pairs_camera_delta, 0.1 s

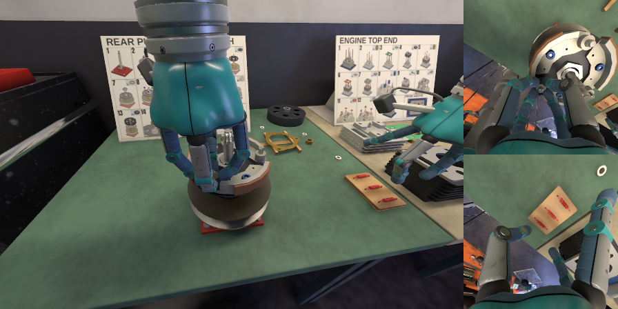R 310 35 263, 0 81 58, 99 -10 14, 43, tips 0 -29 123, 94 0 110, 0 28 123, -96 0 108. L -26 24 196, 4 79 61, -3 -61 79, 12, tips 0 13 124, 12 0 123, 0 -13 124, -14 0 123. Base. Head -9 38. Camera 271, 0 -79 -62

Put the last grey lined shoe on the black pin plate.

R: position x=+0 y=+21 z=+16 rotation rx=+0.1 ry=+0.0 rz=+0.0 grip=+1 thumb thumb_x=+0 thumb_y=+0 thumb_z=+0 index index_x=+2 index_y=+0 index_z=-2 middle middle_x=+0 middle_y=+0 middle_z=+0 ring ring_x=+0 ring_y=+0 ring_z=+0 | L: position x=-1 y=-12 z=-10 grip=+4 thumb thumb_x=+0 thumb_y=+2 thumb_z=+0 index index_x=+2 index_y=+0 index_z=+0 middle middle_x=+0 middle_y=-2 middle_z=-1 ring ring_x=-2 ring_y=+0 ring_z=-1 | base forward=+0 left=+0 turn_left=+0.0
